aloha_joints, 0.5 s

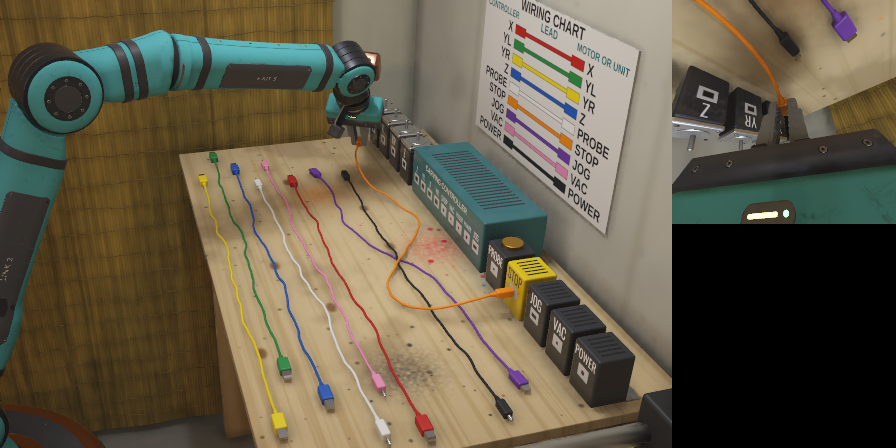R joints -24 21 81 25 57 -53, 838 435 923, 20 49 -85, -92 40 1, 12. Camera 518 -1137 1587, 15 87 -48, 99 -17 0
[-0.420, 0.358, 1.411, 0.445, 0.992, -0.918, 0.11]

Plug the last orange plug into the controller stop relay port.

[-0.299, 0.233, 1.566, 0.203, 0.820, -0.387, 0.00]
